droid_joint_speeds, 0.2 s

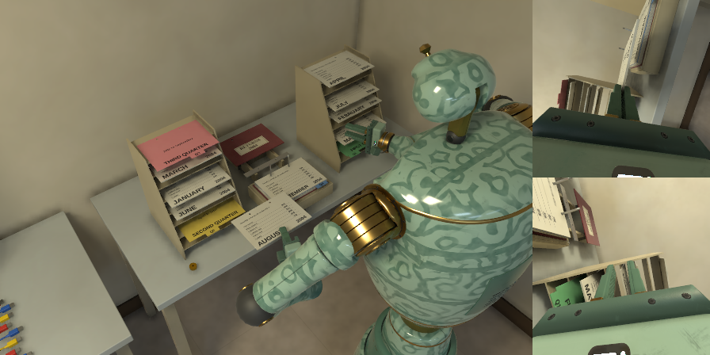R joints 52 52 -91 96 -57 -49 -121, 561 -217 1002, 93 36 -2, 2 0 100, 22. L joints 29 46 -93 96 76 73 24, 413 179 892, 94 -33 -1, -2 -1 -100, 3. Torso joints 424. Base. Camera -390 722 2041, 62 -38 -69, -57 -82 -6

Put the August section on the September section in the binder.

[0.30, 0.37, -0.09, -0.20, -0.54, 0.35, 0.69, 0.80, 0.04, -0.35, 0.20, 0.29, 0.54, -0.14, -0.71, 1.00, -0.003, 0.000, 0.000, 0.00]
